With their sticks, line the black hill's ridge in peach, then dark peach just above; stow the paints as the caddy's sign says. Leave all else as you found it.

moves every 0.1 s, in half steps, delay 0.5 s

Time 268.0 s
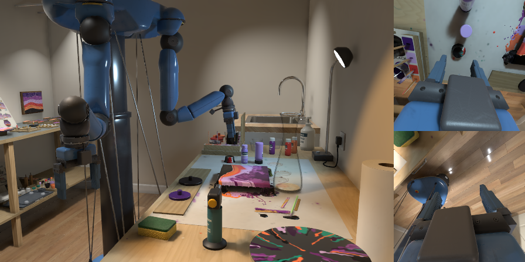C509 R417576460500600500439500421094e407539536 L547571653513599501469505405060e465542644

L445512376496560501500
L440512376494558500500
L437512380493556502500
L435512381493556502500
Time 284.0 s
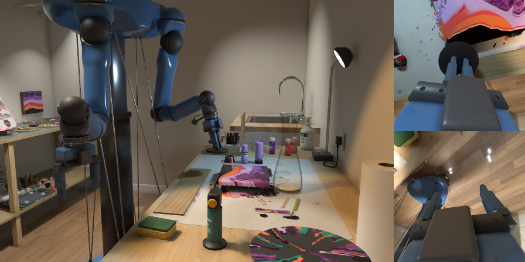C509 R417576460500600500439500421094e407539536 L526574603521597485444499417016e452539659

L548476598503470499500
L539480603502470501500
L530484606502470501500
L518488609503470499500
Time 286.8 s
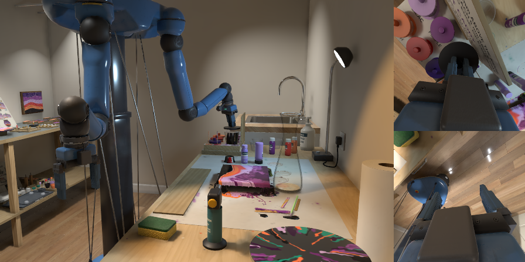C509 R417576460500600500439500421094e407539536 L555566721521597515557500418016e488539661

hold
hold
hold
hold
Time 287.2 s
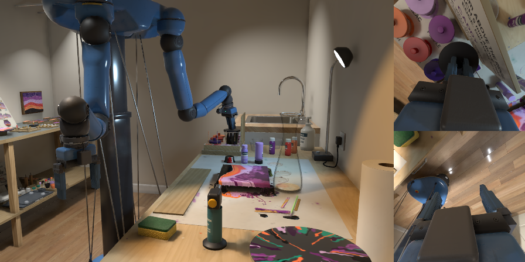C509 R417576460500600500439500421094e407539536 L555572722521597515557500418016e487539660

hold
hold
L495480496
L490460492500500500540
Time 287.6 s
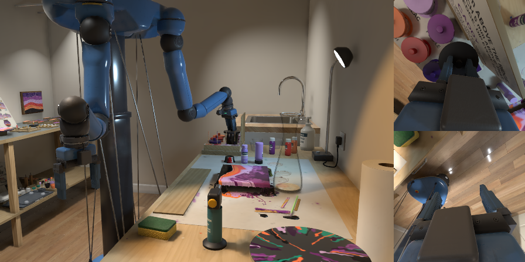C509 R417576460500600500439500421094e407539536 L555572722521597515557500418032e487539660

L483448488500500500540
L477446481500500500540
L463456467498500499540
L454466458498500499540
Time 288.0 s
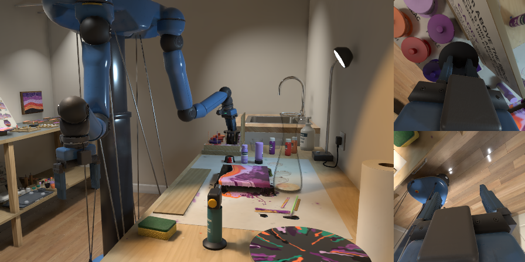C509 R417576460500600500439500421094e407539536 L555572721521597515557500418032e487539660

L457476459499500502540
L467484467499500502528
L483492483
hold
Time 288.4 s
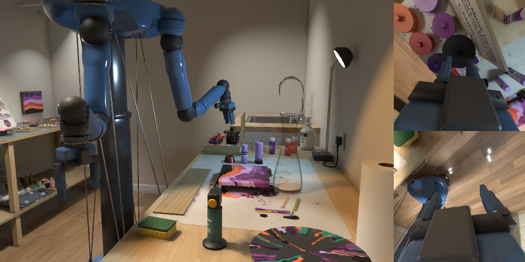C509 R417576460500600500439500421094e407539536 L551561718522596515557500418045e486540660

hold
L500500500
hold
hold
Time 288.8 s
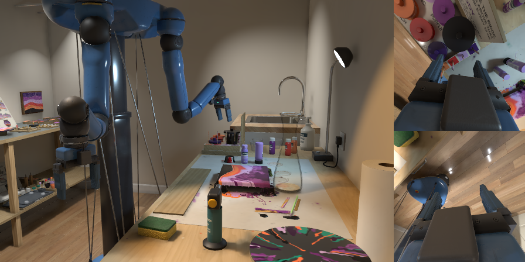C509 R417576460500600500439500421094e407539536 L542556710521597515557500418082e481541654

L500500500
hold
hold
hold
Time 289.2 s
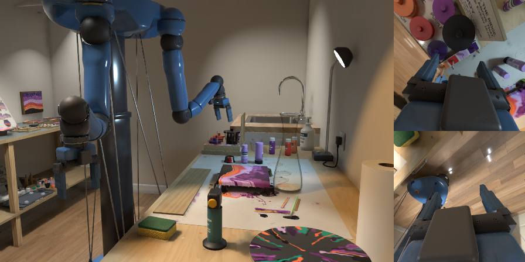C509 R417576460500600500439500421094e407539536 L542556710521597515557500418094e480541654

hold
hold
hold
hold
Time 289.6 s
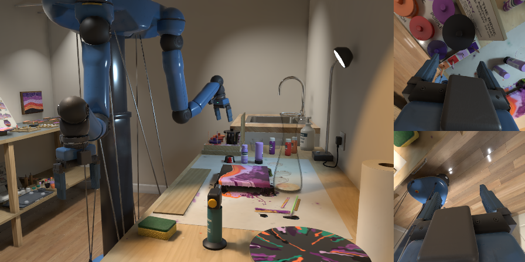C509 R417576460500600500439500421094e407539536 L542556710521597515557500418094e480541654

hold
hold
hold
hold
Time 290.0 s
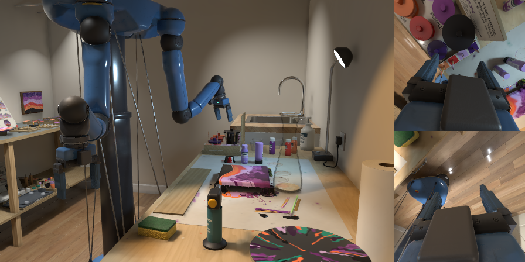C509 R417576460500600500439500421094e407539536 L542556710521597515557500418094e480541654

hold
hold
hold
hold
